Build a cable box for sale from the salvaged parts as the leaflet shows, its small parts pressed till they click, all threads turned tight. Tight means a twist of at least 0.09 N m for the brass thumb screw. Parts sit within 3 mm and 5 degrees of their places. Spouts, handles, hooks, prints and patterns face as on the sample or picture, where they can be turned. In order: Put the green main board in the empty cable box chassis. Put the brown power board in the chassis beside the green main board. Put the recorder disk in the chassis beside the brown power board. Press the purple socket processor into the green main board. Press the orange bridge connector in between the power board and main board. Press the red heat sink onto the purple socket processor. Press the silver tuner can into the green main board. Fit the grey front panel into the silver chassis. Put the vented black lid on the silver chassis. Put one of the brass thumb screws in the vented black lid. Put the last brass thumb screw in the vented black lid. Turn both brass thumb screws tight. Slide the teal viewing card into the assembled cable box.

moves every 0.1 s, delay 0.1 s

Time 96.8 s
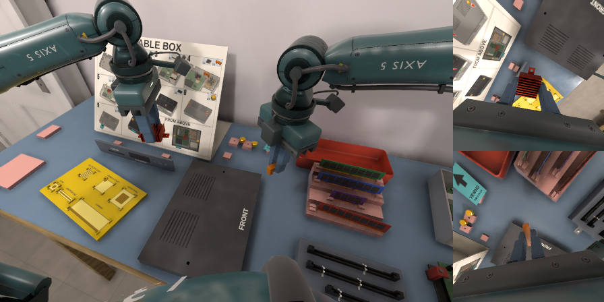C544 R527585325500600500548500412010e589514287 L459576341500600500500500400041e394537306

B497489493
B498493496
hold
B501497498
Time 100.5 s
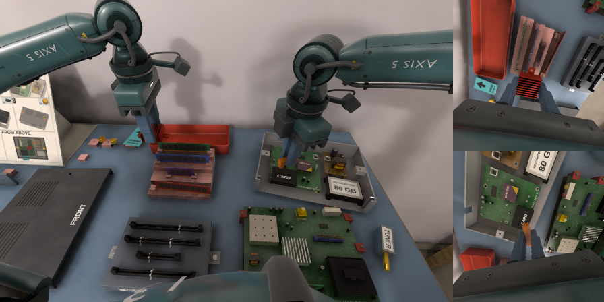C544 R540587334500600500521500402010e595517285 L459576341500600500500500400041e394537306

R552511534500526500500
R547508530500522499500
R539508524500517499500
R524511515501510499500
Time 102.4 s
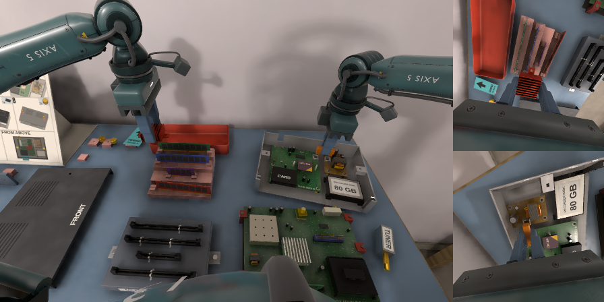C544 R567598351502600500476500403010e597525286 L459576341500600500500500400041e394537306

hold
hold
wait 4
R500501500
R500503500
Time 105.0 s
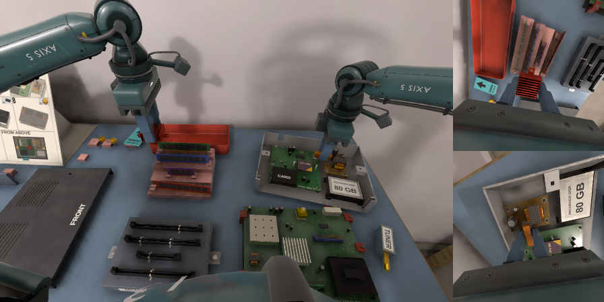C544 R567603351501600499477500403018e597527286 L459576341500600500500500400041e394537306

R501470494501497500514 L525500501500503500500
R505463479501489500500 L540505501500505500500
R509465463500481500500 L552512501500506500500
R511478451500475500500 L557514501500506500500
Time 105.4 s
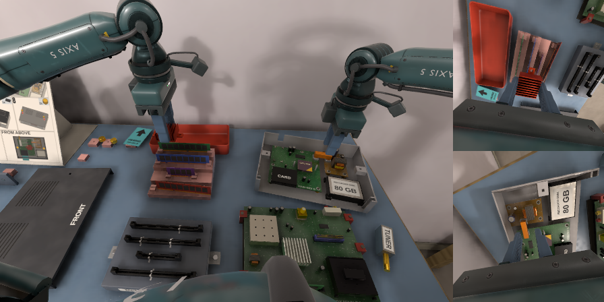C544 R568590345501600501488501401032e605519278 L473577341500600500494500400041e407537315

R512492443500470500500e536491460 L558515502500505500500
R513499440499469500500e534495457 L558514502500505499500
R514500439499469500500 L558514501501505499500
R515498440499468500500 L558514502501504500500
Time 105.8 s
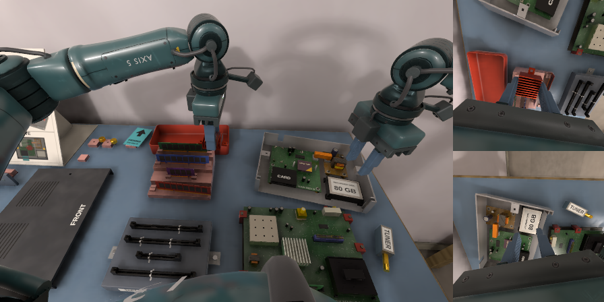C544 R573586320501600501531501405032e620517260 L498584342500600499486499401041e429539323

R517495443499468500500 L559513502500503500500
R518492452499471500500 L558513502500503499500
R517491463499476500500 L558513502
R510500478499485500500 L557512502501502499500
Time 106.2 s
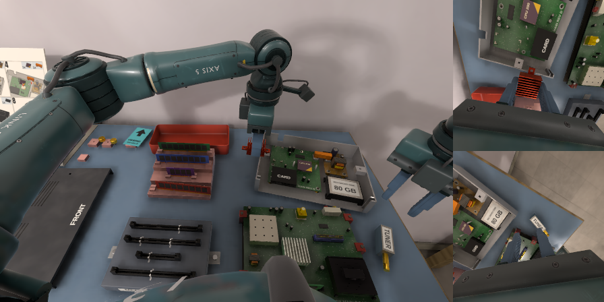C544 R580583298500600501570501428032e630522239 L524590343500600499481499402041e454541325

R504510491499494500500 L555512502501503500500
R501509498 L548512502500503499500
R501503500 L539511502500502499500
L524511502
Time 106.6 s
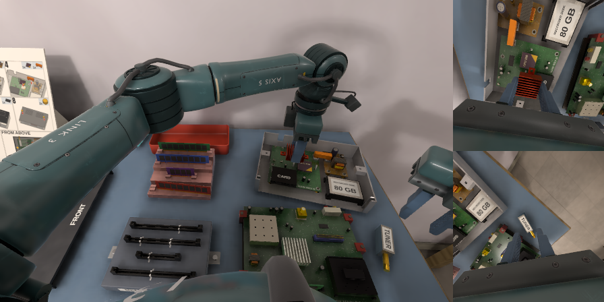C544 R582585294500600500576500435032e631524237 L547595343500600499477499403041e478542318

L511512501
L502508502
L500503501
hold
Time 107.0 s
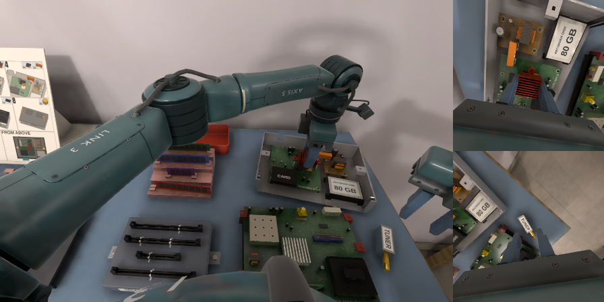C544 R582585294500600500576500435032e631524237 L552599343500600500477500403041e481544316

hold
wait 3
L500500499501501501500
L499501499
L499505499
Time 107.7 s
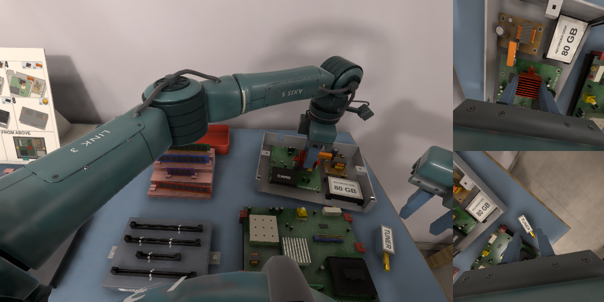C544 R582585294500600500576500435032e631524237 L551599343499600501476500403041e481544316

L500508500
L500509500
L500510500
L500510500
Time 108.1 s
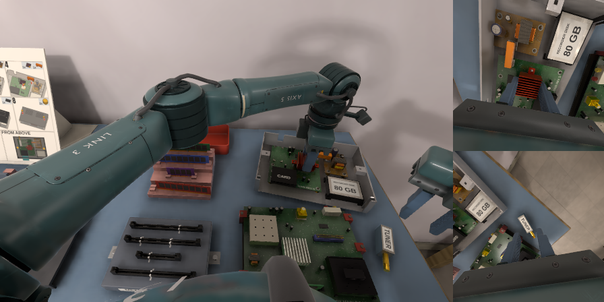C544 R582585294500600500576500435032e631524237 L551602343499600500476500403041e481545316

L500511500
L499515500
L499517500
L499517501
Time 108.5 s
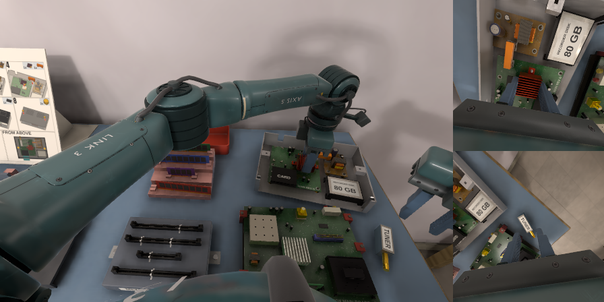C544 R582585294500600500576500435032e631524238 L552603343499600500476500403041e482546316

hold
hold
L499509500
L499502500
L499500500
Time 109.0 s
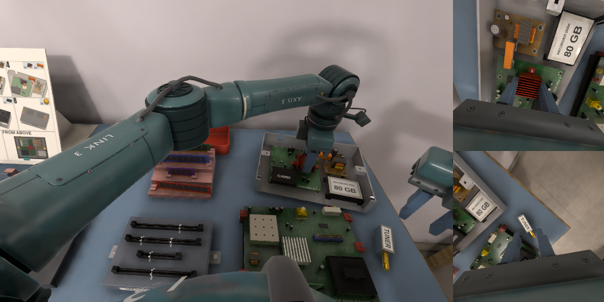C544 R582585294500600500576500435032e631524238 L552603343499600500476500403041e481545316

L499500500500500500510
L500500500500500500507
hold
hold
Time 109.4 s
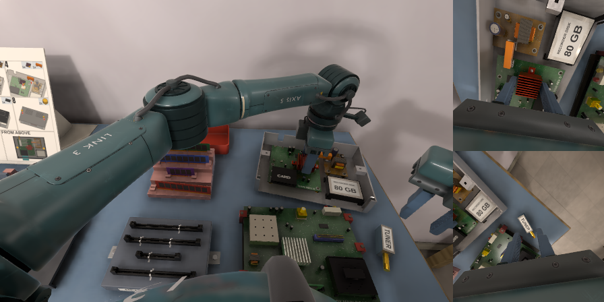C544 R582585294500600500576500435032e631524237 L552603343499600500476500403048e481545316

R500502500500498500500 L500497500
R498507502500488500500e499499504 L498484500500501500500
R496514503500478500500e498498507 L494472499500503500500
R496524503500481500500 L476474496500509500500
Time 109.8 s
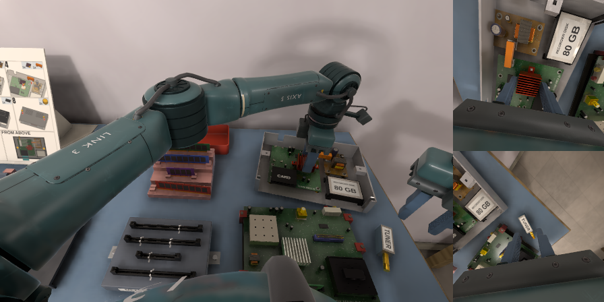C544 R581587294500600500584500445032e630524239 L551598343499600500475500403048e479542317

R497531502500489500500 L455483494500516500471
R498527502 L444490492500520500500
R499517501500499500500 L441494491500521500500
R500508500 L441497490499522501500
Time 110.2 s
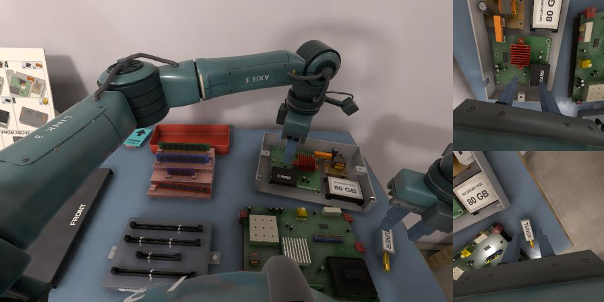C544 R580598295500600500591500458032e630527242 L532591340500600501452501412033e454540324

R500503499 L441497490499522501500
L440496492499523500500
R500500500 L440494493499524500500
L442490495500525501500
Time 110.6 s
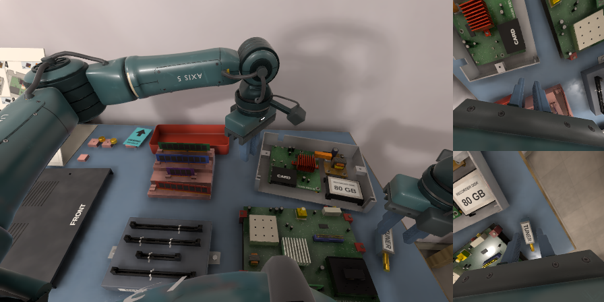C544 R580600295500600500591500458032e630527242 L506589336500600501425501433019e428541323

L445487498500526501500
L452488500499525500500
L461491500499521500500
L476500500500513501500
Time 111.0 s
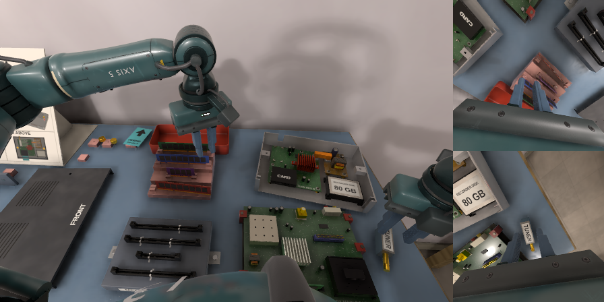C544 R581600295500600500591500458032e630527242 L483584335501600500406501465019e409539316

L489508501500506501500
L497508501
hold
hold
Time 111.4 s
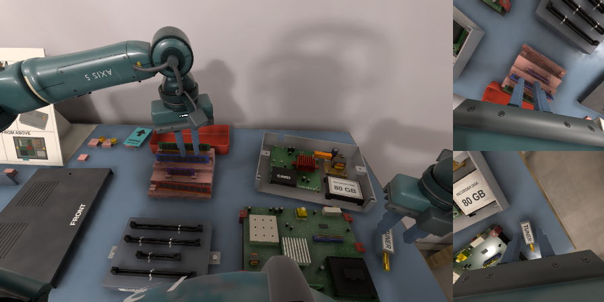C544 R581600295500600500591500458032e630527242 L479585336500600500403500474019e407540315

hold
R498509498
R496518497500501499500
R497519498
